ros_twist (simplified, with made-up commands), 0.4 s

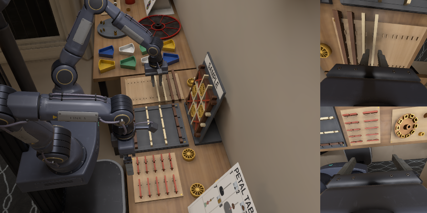R 322 -307 239, 0 0 -100, 0 -100 0, 110. L 478 248 54, 0 0 -100, -100 0 0, 24. Base. Camera 372 -904 1073, 7 69 -72, 99 -13 -3

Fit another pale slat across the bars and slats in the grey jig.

right_twist: {linear: {x: 0.000, y: 0.001, z: 0.000}, angular: {x: 0.00, y: 0.00, z: 0.00}}
right_gripper: {position: 0.110}
left_twist: {linear: {x: -0.002, y: 0.070, z: -0.003}, angular: {x: 0.00, y: 0.00, z: 0.00}}
left_gripper: {position: 0.024}
cmd_vel: {linear: {x: 0.000, y: 0.000}, angular: {z: 0.000}}
